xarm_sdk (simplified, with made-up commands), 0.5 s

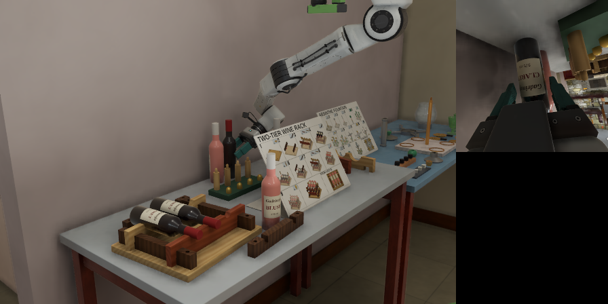R 919 32 102, 32 78 -54, -92 38 0, 70. Base. Camera -284 1385 619, 65 -71 -27, -74 -67 -3
arm.set_servo_cartesian([919.4, 31.9, 101.9, -179.8, 57.2, -112.3])
arm.set_gripper_position(632)
base.move(0.0, 0.0, 0.0)

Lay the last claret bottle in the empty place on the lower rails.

arm.set_servo_cartesian([924.7, 44.0, 93.5, -179.7, 57.2, -112.4])
arm.set_gripper_position(271)
